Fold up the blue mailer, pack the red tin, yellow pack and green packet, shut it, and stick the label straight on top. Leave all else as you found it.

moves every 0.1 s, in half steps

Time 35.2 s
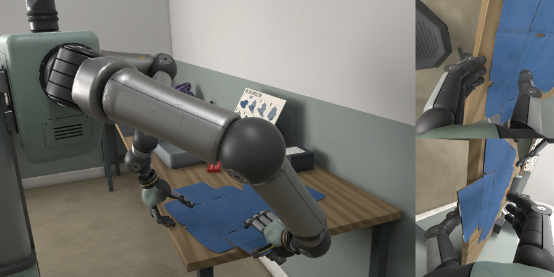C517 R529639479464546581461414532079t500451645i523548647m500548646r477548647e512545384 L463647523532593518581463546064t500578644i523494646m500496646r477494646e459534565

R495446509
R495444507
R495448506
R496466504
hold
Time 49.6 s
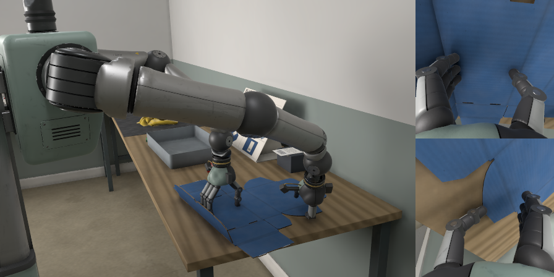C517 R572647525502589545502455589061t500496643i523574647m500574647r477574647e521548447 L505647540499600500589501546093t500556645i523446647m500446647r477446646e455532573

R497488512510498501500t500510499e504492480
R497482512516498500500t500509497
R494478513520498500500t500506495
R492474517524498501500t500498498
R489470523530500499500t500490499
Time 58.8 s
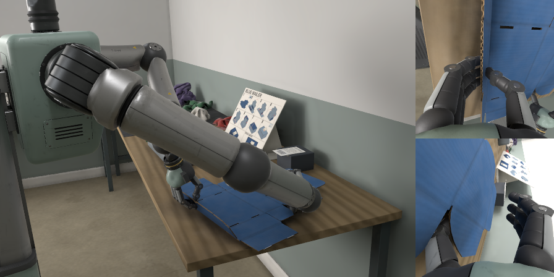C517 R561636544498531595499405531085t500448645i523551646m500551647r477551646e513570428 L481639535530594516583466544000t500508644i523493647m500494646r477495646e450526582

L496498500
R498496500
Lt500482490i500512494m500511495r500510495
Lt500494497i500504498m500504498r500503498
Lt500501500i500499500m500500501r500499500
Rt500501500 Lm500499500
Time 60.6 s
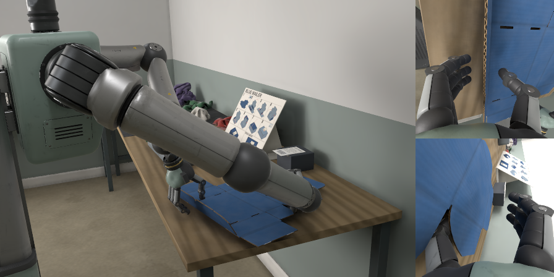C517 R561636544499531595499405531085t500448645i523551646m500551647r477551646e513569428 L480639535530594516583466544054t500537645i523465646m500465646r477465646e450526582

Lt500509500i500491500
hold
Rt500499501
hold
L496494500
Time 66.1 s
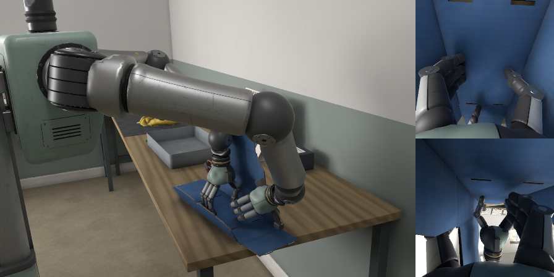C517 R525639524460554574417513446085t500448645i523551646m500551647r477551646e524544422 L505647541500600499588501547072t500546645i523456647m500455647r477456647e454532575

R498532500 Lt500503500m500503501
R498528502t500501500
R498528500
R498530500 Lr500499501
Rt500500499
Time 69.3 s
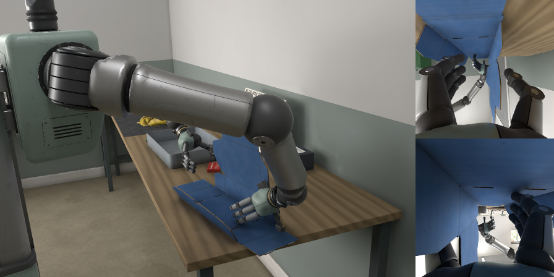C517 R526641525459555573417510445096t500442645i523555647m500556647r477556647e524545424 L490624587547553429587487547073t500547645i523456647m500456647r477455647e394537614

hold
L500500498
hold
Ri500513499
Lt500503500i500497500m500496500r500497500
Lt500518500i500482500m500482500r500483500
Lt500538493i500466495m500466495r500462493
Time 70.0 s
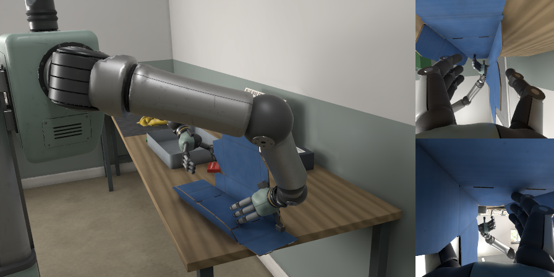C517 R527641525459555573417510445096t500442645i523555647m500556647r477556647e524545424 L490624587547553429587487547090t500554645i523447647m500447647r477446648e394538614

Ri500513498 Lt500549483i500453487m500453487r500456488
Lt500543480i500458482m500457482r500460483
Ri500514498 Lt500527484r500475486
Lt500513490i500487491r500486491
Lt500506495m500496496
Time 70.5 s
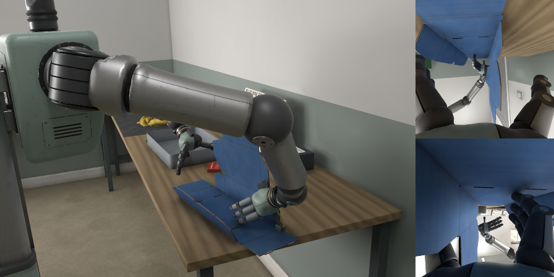C517 R527641525459555573417510446096t500442645i523556646m500556647r477556647e524545424 L490624587547553429587487547126t500599629i523399630m500398630r477398629e394538614

Lr500498498
Lt500503497
R489528493t500499500i500516498m500502500r500502500 Lt500498501i500502501m500502501r500503501
R493528495t500496500i500519497m500504500r500504500 L496502498500502498500t500494505i500507504m500506504r500506503
R494528497i500520497m500504500r500504500 L494504495t500491509i500510506m500510506r500510506
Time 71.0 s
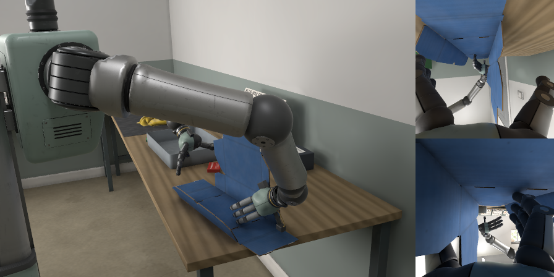C517 R527641526459555573417510446100t500440645i523558646m500558647r477558647e524545424 L490624587546553429587486547126t500599628i523402631m500402631r477403632e394538614

R496528498i500519497 L495504493498502498500t500489510i500511507m500511507r500510506
R494530495i500518497 L495502493t500488510i500511508m500512508r500510507
R493530495 L493504493500500498500t500487509i500511508m500511508r500511508
L495504493500502498500t500487508i500510507m500511507r500512508
Ri500513497 L495504493500502498500t500487508i500511507m500511507r500512508
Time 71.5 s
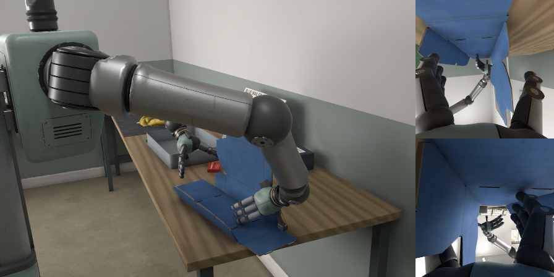C517 R528641527459555573417510446104t500438645i523563647m500560647r477560647e524546426 L489626585546551428588485546126t500584640i523417642m500418642r477418642e393539614

Ri500512497 L495504493500502498500t500487506i500511506m500511506r500513506
L495504493t500488504i500512504m500512504r500513504
Ri500511497 L495502493498500498500t500490501i500512502m500512502r500513501
Ri500510497 L495502493498502496500t500495500i500511500m500511500r500511500
L495504493t500499500i500510500m500510500r500510500
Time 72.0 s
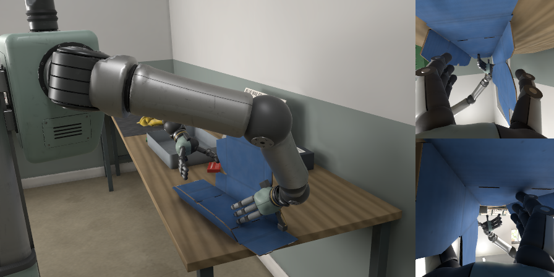C517 R528641526459555573417510446104t500438645i523563646m500560647r477560647e524546426 L487627584547550427588483544116t500569645i523435647m500436647r477437647e392540614

Ri500509498 L501506488t500499500i500510500m500510500r500510500
L510510483t500496500i500511500m500510500r500510500
R489528491i500509498 L519514478t500492500i500510500m500504500r500504500
Ri500508498 L523518474t500489500i500504500m500504500r500504500
L525518473t500489500i500503500m500504500
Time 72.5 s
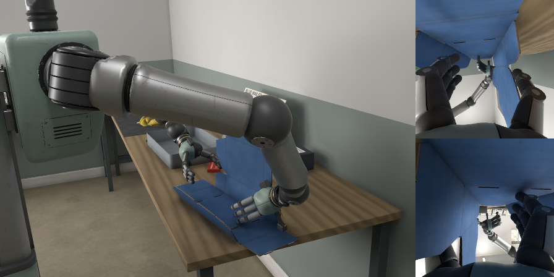C517 R528641526459555573417510446104t500438645i523562646m500560647r477560647e524546425 L491631578546550427588483544099t500562646i523447647m500445647r477447647e396542613

Ri500508499 L525516473t500489500e529512491
L523516472t500498500i500504500r500502500e531512492
Ri500507500 L525518473t500488501i500509500m500508500r500508500
L525520473t500500499i500501500m500501500r500501500
L522524468i500500499
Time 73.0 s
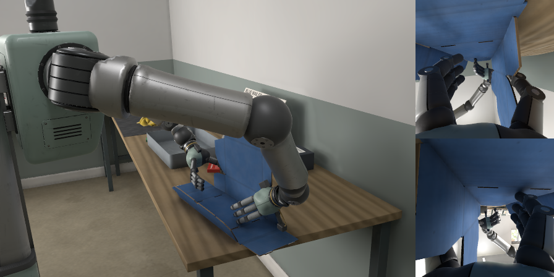C517 R528641526459555573417510446104t500438645i523561646m500560647r477560647e524546425 L498635571547550427588483545085t500555646i523453647m500452647r477452647e403546610

Ri500507499 L521518472t500498499i500496500
L519514476
Ri500506499 L517514478
L514514480
L510516487
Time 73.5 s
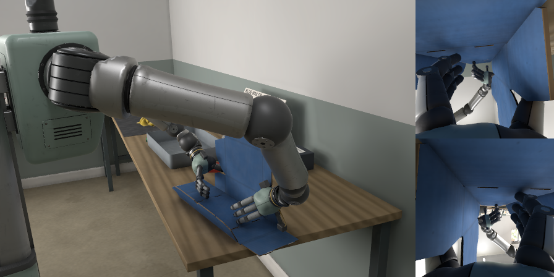C517 R528641526459555573417509446104t500438645i523561646m500560647r477560647e524546425 L503640565546549427588483544086t500553645i523450647m500450647r477450647e408550607

L503520492
Ri500506500 L500522496
Ri500505500 L498528498502500498500
L498528498
hold
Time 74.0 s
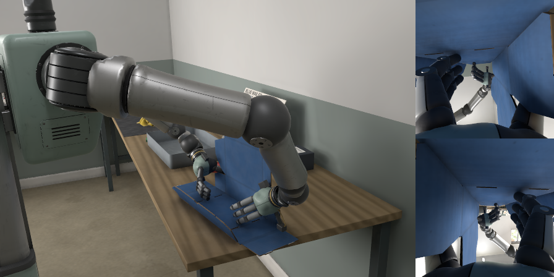C517 R527641526459555573417510445104t500438645i523560647m500560647r477560647e524546426 L504641565545549426589485544085t500553645i523450645m500450647r477450647e410552605

Li500499502
hold
R495524493t500502500i500501500m500499500r500498500
R502502484t500506500i500496500m500495500r500495500
R511478473t500509500i500492500m500492500r500491500
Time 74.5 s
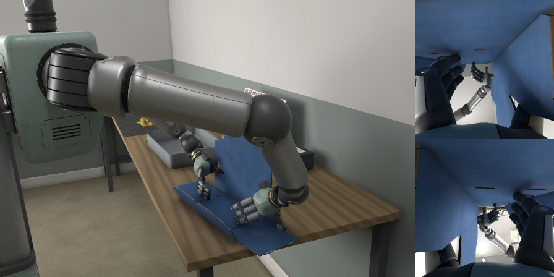C517 R528640524459556572417510446099t500441645i523557647m500557647r477557647e524546425 L504641565545549425589486544085t500552645i523448646m500450647r477450647e411552605

R527458457t500511501i500490500m500489500r500490500 Li500500503
R539454444500502496500t500503501i500499500m500499500r500498500
R548468437492502499500t500513501i500495501m500495501r500494501e499472456
R554488436482504500500t500494500i500498500m500498500r500498500e501474476 Lt500499501
R563518441470508499500t500499500i500498500m500498500e505482507 Li500501502
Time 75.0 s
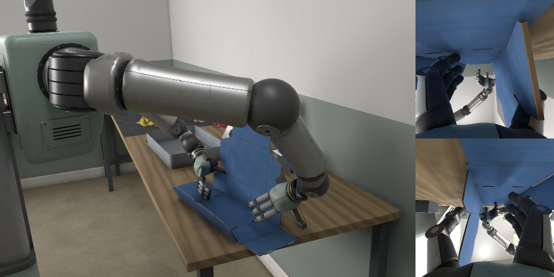C517 R540633508463563569415507448084t500448646i523550647m500549647r477548647e525537413 L504641565544550426589486544086t500553645i523448647m500450647r477450647e411552605

R562536455464508500500t500511499i500492499m500492499r500492499e504492533
R537526476476506501500t500501499i500500499m500500499r500499500 Li500502502
R513508493t500503499i500499500m500499500
Rm500502500r500503500 L493526495505498493500
hold
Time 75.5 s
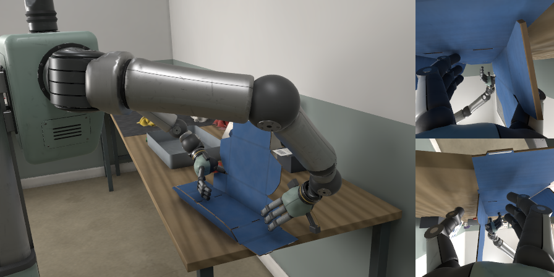C517 R547638503465571561413500450079t500451645i523548647m500547647r477547647e525536417 L504641565544550425589486544086t500553645i523448647m500450647r477450647e411552605

hold
Lt500498500
R500502502
R502504502 Li500503501
R502504500
hold
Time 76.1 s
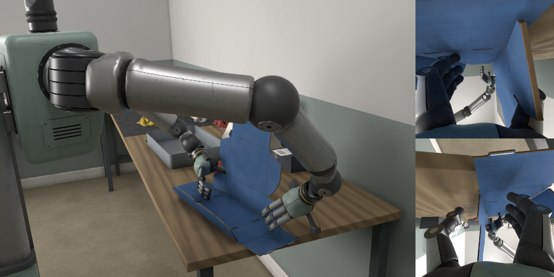C517 R547638503465572561413500450079t500451645i523548647m500547647r477547647e525536417 L504641565544550425589486544085t500553645i523448646m500450647r477450647e411552605

hold
R480508530496498498500 Lt500498500
R460516554494498495500 Li500504502
R440514531494500497500 Lt500498499
R428506492
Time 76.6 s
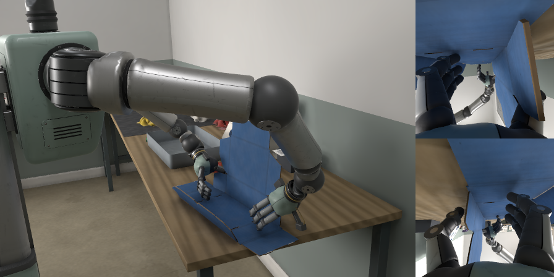C517 R537641509466574558414500450079t500451645i523548647m500547647r477547647e526536420 L504641565544550425589486544085t500552645i523448646m500450647r477450647e411552605

R423500483
R424498495
R429500522 Lt500499500
R439502543
R451502557t500502501e505508543
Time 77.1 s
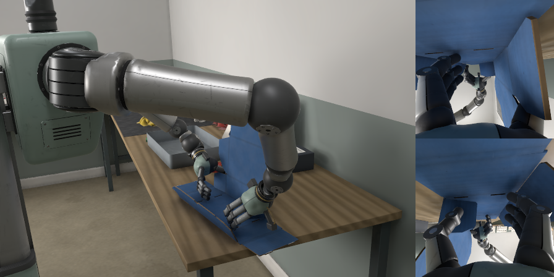C517 R519641514466574558413500450080t500449645i523548647m500547647r477547647e525537415 L504641565544550425589486544085t500552644i523449647m500450647r477450647e411552605

R467502563t500503501
R483504560 Lt500500501
R495508544t500501500
R511502493 Li500504501
R521494438
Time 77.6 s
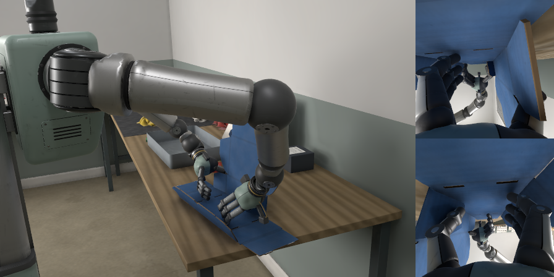C517 R517642521466575558413500450077t500453645i523548647m500547647r477547647e525539424 L504641565544550425589486544086t500553645i523448646m500450647r477450647e411552606

R533492407t500499500
R542496402t500498500
R547500403e488494432 Lt500498501
R545500405 L494526497
R521500404
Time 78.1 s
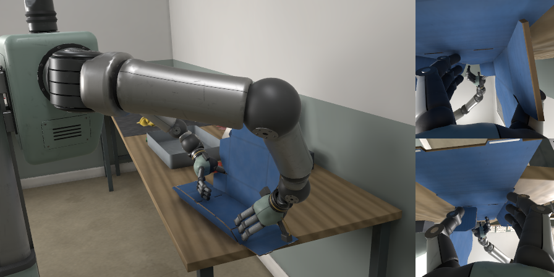C517 R528640494467574558413500450079t500451645i523548647m500547647r477547647e523535404 L504641565545550426589486544086t500553645i523449646m500450647r477450647e411552606

R486498412e474500425 Lt500498500
R453496436e472500430 Lt500498500i500505502
R431496468
R435498521 Lt500498500
R453502559
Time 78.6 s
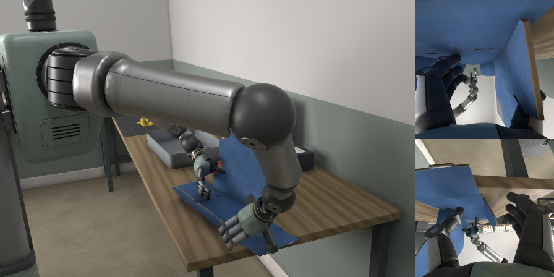C517 R514640487466574558414500450079t500451645i523548647m500547647r477547647e518535390 L504641565545550426589486544085t500553645i523449646m500450647r477450647e411552605

R498502572
R543504565
R559504561
R555502563
R540502569 Lt500498500
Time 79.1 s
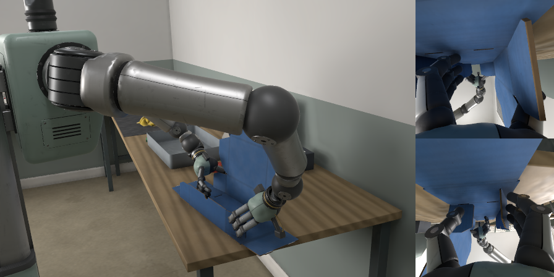C517 R525641504465574558414499449080t500451645i523548647m500548646r477553646e523539406 L504641565544550426589486544085t500552645i523449646m500450647r477450647e411552605

R519502579498500502500r500496501e513510576
R494502584498502504500r500492501e510510574 Lt500498500i500504503
R472504585497502506500m500496501r500490502 Lt500497500
R461504580495504507500t500501500i500499500m500496501r500495501 Li500500503
R460504570495504509500t500507500i500493500m500493501r500496501 Lt500495500i500498502
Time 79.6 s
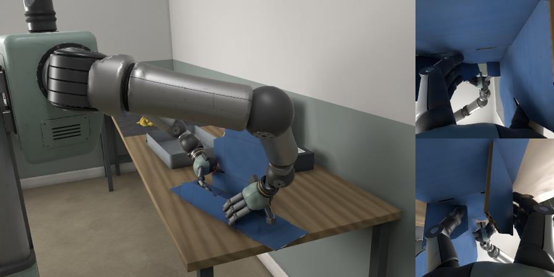C517 R519642523460574554415491449085t500451645i523554646m500553646r477553647e525542425 L504641566545550426588486545088t500555645i523454647m500450647r477450647e410552606

R462504552495504507500t500514499i500488500m500490500r500492500 Li500497502
R468502535497504506500t500521497i500484500m500485500r500487500 Lt500494500i500495502
R500498496502502498500t500520497i500484500m500485500r500487500 Lt500494500i500494501
R537492458507502491500t500512498i500488500m500489500 Lt500493500i500493501
R556490430507502489500t500509498i500486499m500486499r500487499
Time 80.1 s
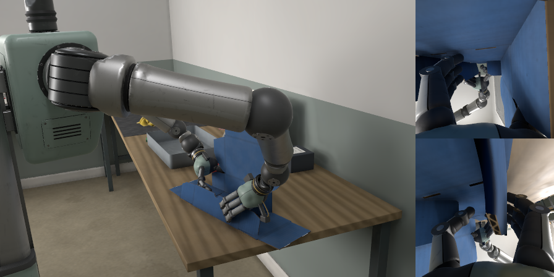C517 R518642522460574554414491449053t500473643i523543646m500543646r477544647e525543426 L504641566546549426588486545087t500554644i523454647m500450647r477450647e411552606

R560490412505502491500t500503500 Li500491501
R557490404505502491500t500499501i500489500m500491500r500493500e498472427 Lt500493501i500491500
R556488402505504494500t500488503i500497501m500497501 Lt500492501i500490500
R545486411497520512500t500485502i500505501m500503501r500501501 Li500489500
R533484425486538531500t500483501i500510500m500508500r500506500 Li500488500
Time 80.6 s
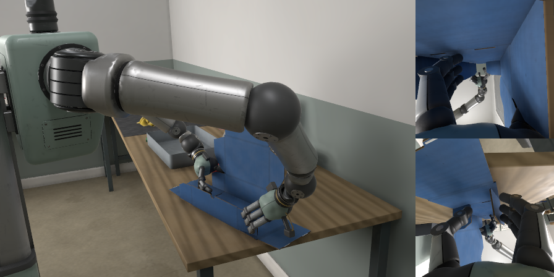C517 R532638498465573559409489459054t500465645i523536647m500536647r477538647e523537406 L505641566546549426588486545086t500553645i523453647m500450647r477450647e410552606

R521482444481552542500t500485500i500511500m500510500r500510500
R513480461480558548500t500488500i500510500m500510500r500512500 Li500488500
R508482465480560552500r500508500 Lt500493501i500487500
R510482465478558552500r500502500
R510480465478560554500 Li500486499
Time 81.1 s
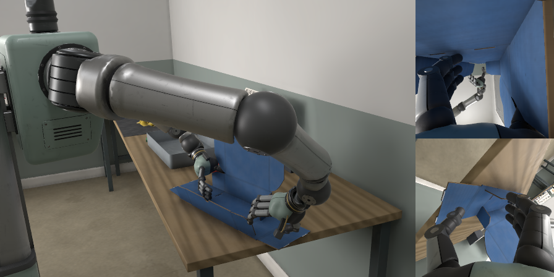C517 R536633488465569564418445516078t500452645i523547647m500547647r477549647e519539394 L505641566546549426588485545085t500553645i523452647m500450647r477450647e410552606

R510480467478560552500 Li500485499
R508482467478560552500e482498466 Lt500493500
R508482469480556548500e485496470 Li500485499
R504488480488536531500 Li500484499
hold
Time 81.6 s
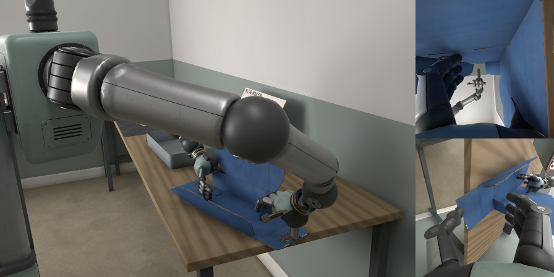C517 R538629480469567568460426554079t500451645i523547647m500547647r477548647e514538384 L505641566546549426588485545084t500552645i523451646m500450647r477450647e410552606

Lt500494500i500484499
Li500483499
R500502500500494496500t500503500i500499500m500499500r500499500
R502506500508472481500t500506500i500495500m500495500r500496500 L489528495504494496500t500495500i500483499
R506512503514450463500 L490532501504486496500i500482499
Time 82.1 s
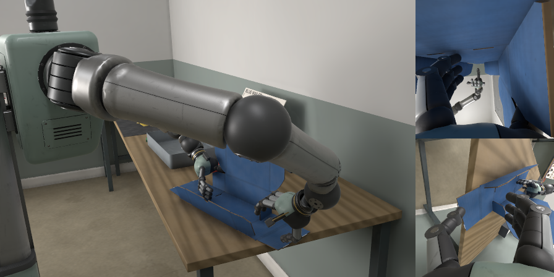C517 R538630480466567566446429544073t500454645i523545647m500545647r477546647e515538386 L505641566549549428586485548084t500551645i523449646m500450647r477450647e410552606

R507516505517438454500t500504500m500495500r500495500 L490534503504482496500
R507516505517436454500i500497500m500497500r500495500 L489536505505482494500
R507516505517436454500t500504500r500498500 L488536501505488494500t500497501
R508514503517436454500t500501500i500499500 Lt500499501i500488500
R508514503517436454500t500502500i500499500m500499500r500499500 Li500490501
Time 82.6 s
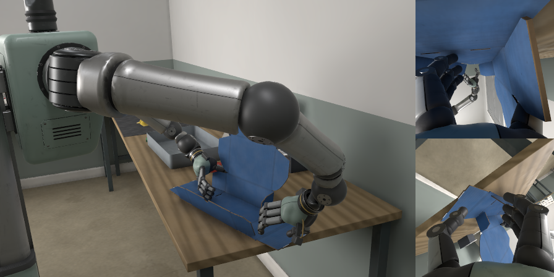C517 R540635481460573556409459488066t500458645i523542647m500542647r477542647e521535397 L506641568555549432582486556082t500549645i523444646m500450647r477450647e406553607

R506516503517436454500t500499500e516476540 Lt500501500i500491501
R500516504516436451500 Li500492501
R491516507513440453500e508486521 Lt500501500i500493501
R460518514504456462500e503492506 Lt500501500i500494501
R433520522495474473500e504496504
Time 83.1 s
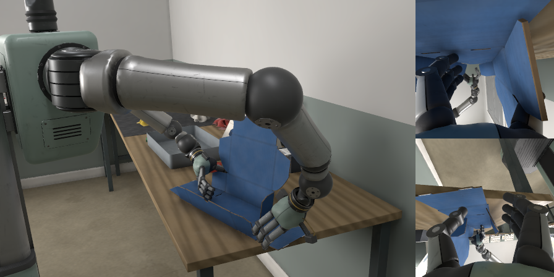C517 R535640483466583544419498441066t500457645i523541647m500541647r477541647e523531404 L506641568554549432582487556084t500551645i523445647m500450647r477450647e406553607

R435516539492488483500e504500517 Lt500501500i500495501
R456512553493496491500
R491506557 Lt500501499i500495500
R522504553 Li500496500
R537502549
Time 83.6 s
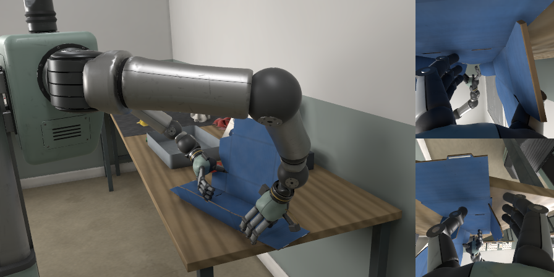C517 R531643496469587539421500438066t500457645i523541647m500541647r477541647e525532413 L506641568554549432582487556086t500553645i523446646m500450647r477450647e406553607

R539500547 Li500497501
R536498551 Li500498501
R530498552
R516500534r500498500 Li500499502
Rr500497500 Lt500499501
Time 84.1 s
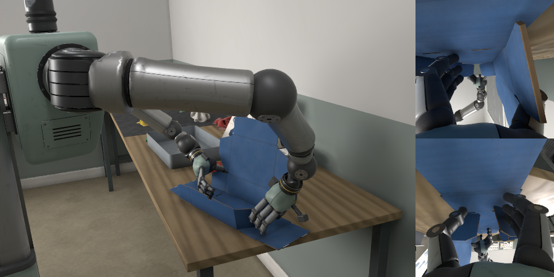C517 R538642507469587539422500438066t500457645i523541647m500541647r477543647e526534426 L506641568554549432582487556086t500553644i523446646m500450647r477450647e405553607

Li500500502
Rr500496500 Lt500498501
R502500500 Li500500502
Rr500496499 Li500501502
R498500516t500496500i500504500m500504500r500500499
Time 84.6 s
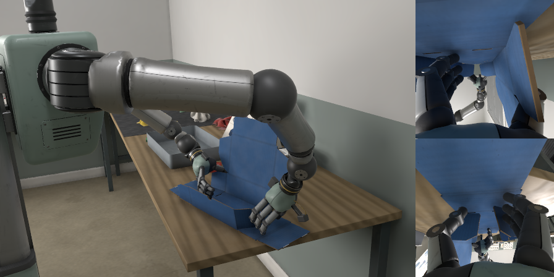C517 R538642507469587539421500438066t500457645i523541647m500541647r477542647e526534426 L505641568554549432582487556086t500553645i523447646m500450647r477450647e405553607

R493500541t500493500i500507500m500506500r500504500
R481500556498500504500i500506500m500506500r500506500 L490536497i500502502
R469502557495500506500r500506500 Lt500498501
R462502550495502506500t500498500r500505500
R458502546495502507500 Li500503502
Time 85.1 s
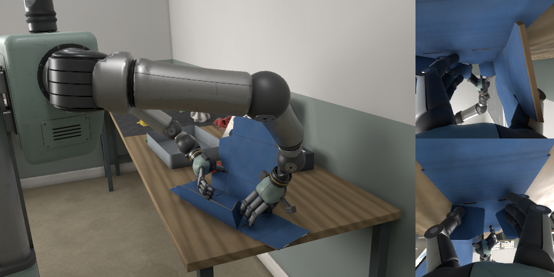C517 R531642520466586537421495439078t500451645i523547647m500547647r477548646e525536437 L505641568554549432582487556085t500553645i523447646m500450647r477450647e405553607

R459502538493500507500 Lt500498500
R462504530495498506500 Li500504502
R487500511
R527498477502500496500t500499500 Lt500498500i500505502
R556496448507502495500
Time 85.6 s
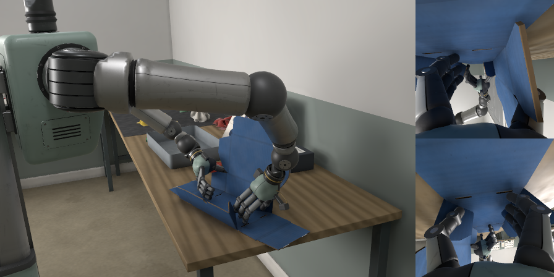C517 R530642522465587536421493438078t500451645i523547647m500547647r477549646e525537441 L505641568554549432582487556085t500552645i523447646m500450647r477450647e405553607

R565496429510500497500r500500501
R564496419510502499500r500499500e505492436 Li500506502
R562494417510506503500e503490440
R549490425502520514500 Li500506502
R529484441492540531500
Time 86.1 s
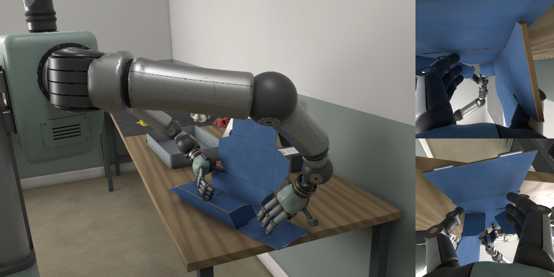C517 R545640501464582545415491448079t500451645i523547647m500547647r477548647e526535424 L505641568554550432582487556085t500552645i523448646m500450647r477450647e405553607

R511482455485554543500 Li500507502
R500482462481560546500
R498480466479560546500 Lt500499500
R498480468481558546500 Li500507502
R500480468481558546500 Li500508502
